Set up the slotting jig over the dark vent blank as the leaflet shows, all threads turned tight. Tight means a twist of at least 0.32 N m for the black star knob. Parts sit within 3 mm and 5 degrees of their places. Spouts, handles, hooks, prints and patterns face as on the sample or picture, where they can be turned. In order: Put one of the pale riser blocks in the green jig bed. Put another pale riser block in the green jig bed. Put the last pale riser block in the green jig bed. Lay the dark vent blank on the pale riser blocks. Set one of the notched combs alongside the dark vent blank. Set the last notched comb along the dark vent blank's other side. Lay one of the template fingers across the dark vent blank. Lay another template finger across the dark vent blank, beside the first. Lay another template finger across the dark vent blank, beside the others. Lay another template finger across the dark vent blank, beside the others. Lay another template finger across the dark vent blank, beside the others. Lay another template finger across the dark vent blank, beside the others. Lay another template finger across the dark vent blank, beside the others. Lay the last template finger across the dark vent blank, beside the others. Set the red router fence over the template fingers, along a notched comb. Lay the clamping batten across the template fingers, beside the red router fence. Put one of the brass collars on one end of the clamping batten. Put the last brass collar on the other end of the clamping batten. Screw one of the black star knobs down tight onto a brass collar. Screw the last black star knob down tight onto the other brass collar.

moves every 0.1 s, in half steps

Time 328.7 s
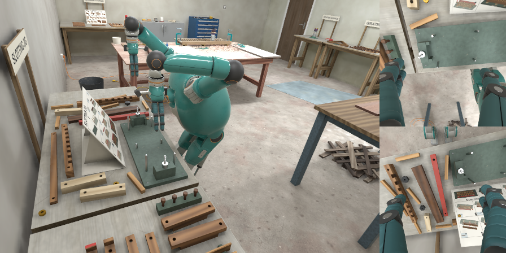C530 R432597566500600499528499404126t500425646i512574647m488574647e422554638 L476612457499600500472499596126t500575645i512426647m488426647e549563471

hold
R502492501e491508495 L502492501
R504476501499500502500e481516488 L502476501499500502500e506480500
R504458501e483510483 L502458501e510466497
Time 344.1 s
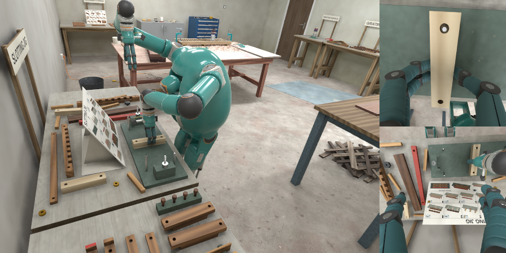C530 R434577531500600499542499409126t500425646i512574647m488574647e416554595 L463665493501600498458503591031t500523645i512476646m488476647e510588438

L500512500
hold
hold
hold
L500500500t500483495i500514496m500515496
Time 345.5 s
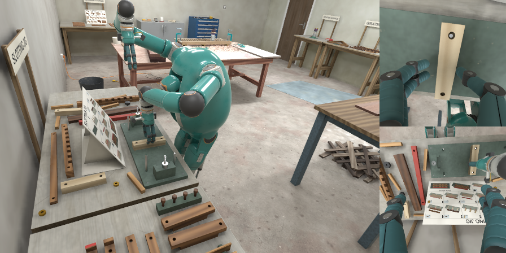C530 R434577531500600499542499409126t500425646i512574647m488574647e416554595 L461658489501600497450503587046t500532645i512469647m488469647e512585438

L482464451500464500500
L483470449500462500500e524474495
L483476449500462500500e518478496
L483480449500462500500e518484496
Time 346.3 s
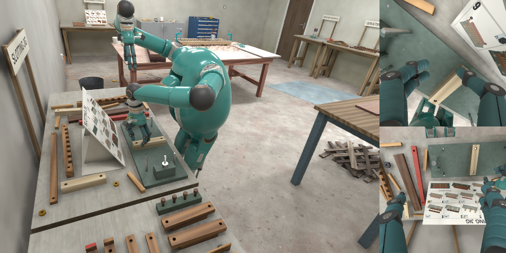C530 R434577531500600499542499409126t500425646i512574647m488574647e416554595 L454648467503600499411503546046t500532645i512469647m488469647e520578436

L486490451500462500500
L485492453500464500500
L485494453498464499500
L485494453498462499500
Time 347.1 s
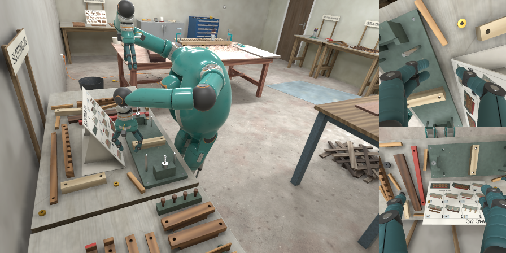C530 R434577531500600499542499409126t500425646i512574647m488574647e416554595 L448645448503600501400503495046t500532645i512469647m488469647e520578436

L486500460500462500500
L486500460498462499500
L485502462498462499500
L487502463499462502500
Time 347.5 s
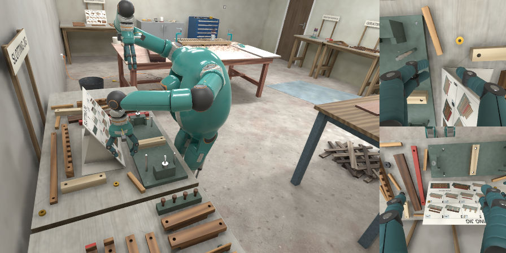C530 R434577531500600499542499409126t500425646i512574647m488574647e416554595 L445645438503600502407504463046t500532645i512469647m488469647e518579436

L486504464499462502500e489498503
L485504466500462500500
L485504469500464500500
L485506469498464499500
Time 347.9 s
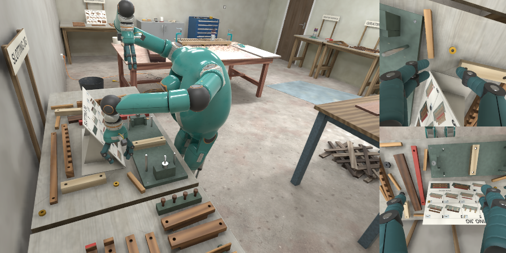C530 R434577531500600499542499409126t500425646i512574647m488574647e416554595 L442646431502600503421504438046t500532645i512469647m488469647e515579437

L484506471498462499500
L483506472499462502500
L484508475499462502500
L485508478500462500500
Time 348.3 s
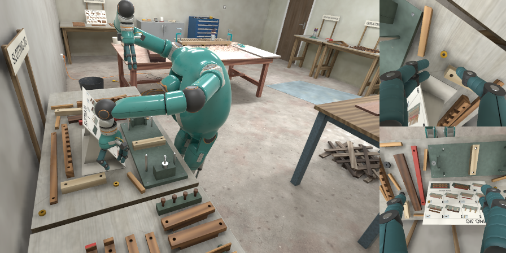C530 R434577531500600499542499409126t500425646i512574647m488574647e416554595 L438648425501600503442504419046t500532645i512469647m488469647e511581438

L484510480500462500500
L482510483497462501500
L483512486498462499500
L481510489500464500500
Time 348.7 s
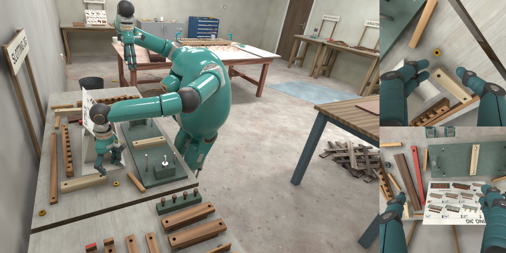C530 R434577531500600499542499409126t500425646i512574647m488574647e416554595 L435650422501600503464503407046t500532645i512469647m488469647e506583440

L480512491500462500500
L481514494499462502500
L480514498497462501500
L480514503498462499500
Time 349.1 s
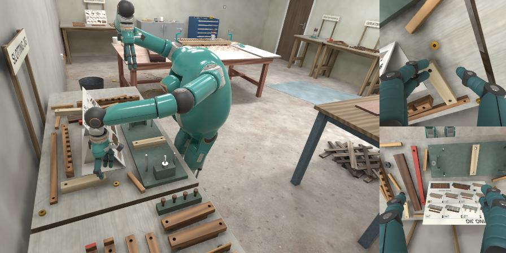C530 R434577531500600499542499409126t500425646i512574647m488574647e416554595 L431653420500600504492504400046t500532645i512469647m488469647e501585442

L477516508500462500500
L477518512500462500500
L475520520500464500500
L474520527500464500500
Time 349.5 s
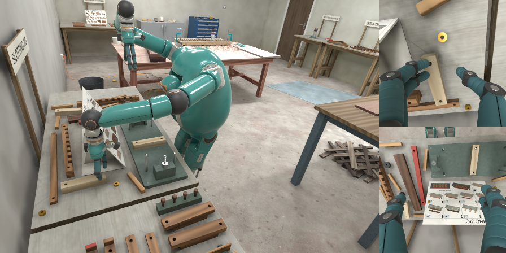C530 R434577531500600499542499409126t500425646i512574647m488574647e416554595 L425657423499600503524503403046t500532645i512469647m488469647e496588445

L474520529500468500500
L480518528500474500500
L486514522500484500500
L492508514500492500500
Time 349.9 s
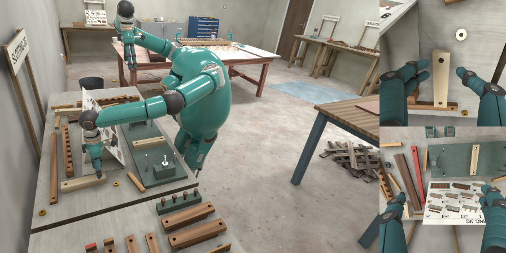C530 R434577531500600499542499409126t500425646i512574647m488574647e416554595 L421661428499600503542503409046t500532645i512469647m488469647e493590447

L497504505
hold
hold
hold
L500506500
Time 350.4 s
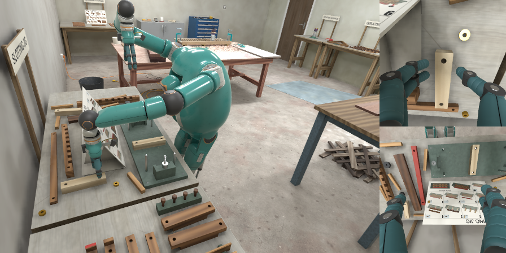C530 R434577531500600499542499409126t500425646i512574647m488574647e416554595 L420661429499600503543503410046t500532645i512469647m488469647e492590447

L500514500497500501500
L502526501
L503534499
L501534498
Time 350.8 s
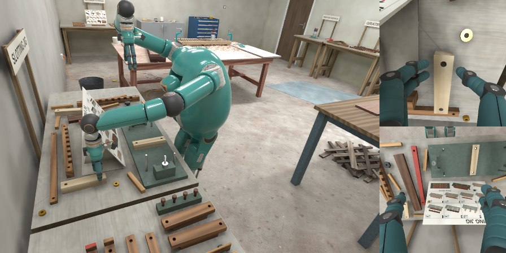C530 R434577531500600499542499409126t500425646i512574647m488574647e416554595 L421665429499600502543503410046t500532645i512469647m488469647e492592447

L501528498t500496500i500504500m500505500
L500520500t500495500i500505500
L500512500i500505500m500505500
Lt500495500i500505500m500506500
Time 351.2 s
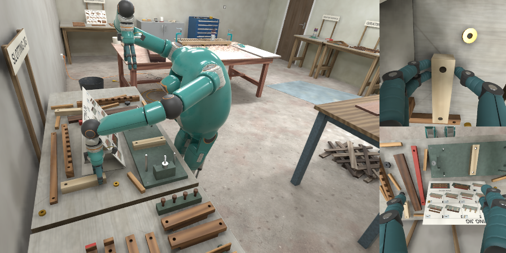C530 R434577531500600499542499409126t500425646i512574647m488574647e416554595 L421671429499600502543503410038t500528645i512473647m488473647e492595448

Lt500495500i500505500m500505500
L500500500t500498500i500505500m500506500
Lt500494499i500504499m500505499
Lt500481493i500514495m500514495
Lt500469486i500522491m500523491
L500498500t500467483i500525490m500526489
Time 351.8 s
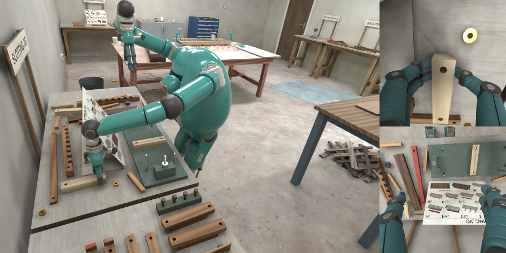C530 R434577531500600499542499409126t500425646i512574647m488574647e416554595 L421671429499600502543502410031t500525645i512476646m488477647e492595448

L500488496t500467484i500525490m500526489
L500474491
L504452481i500526490m500527489
L507432472499504502500
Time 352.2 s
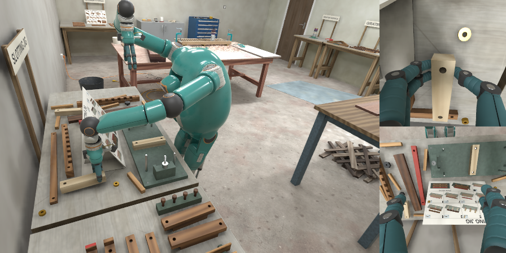C530 R434577531500600499542499409126t500425646i512574647m488574647e416554595 L421666427499600502543502410031t500524645i512476646m488477647e492592448

L509416468499508502500
L513412473500512500500
L514408483500518500500
L516406493500524500500
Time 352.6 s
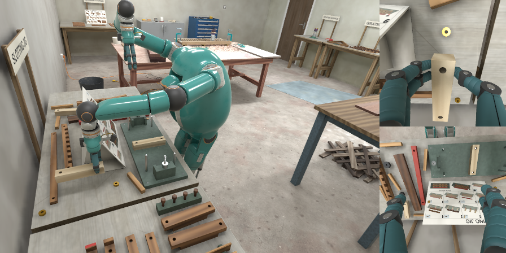C530 R434577531500600499542499409126t500425646i512574647m488574647e416554595 L424647421498600502535502406031t500524645i512476646m488477647e495583445

L518412505500526500500
L515424513500526500500
L510446515500520500500
L507466513500512500500
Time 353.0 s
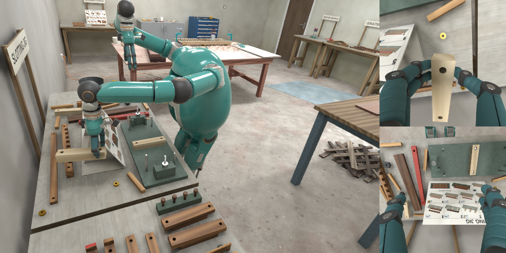C530 R434577531500600499542499409126t500425646i512574647m488574647e416554595 L427631423499600502519502402031t500524645i512476646m488477647e499575444

L503484506
hold
L500500500
hold
hold
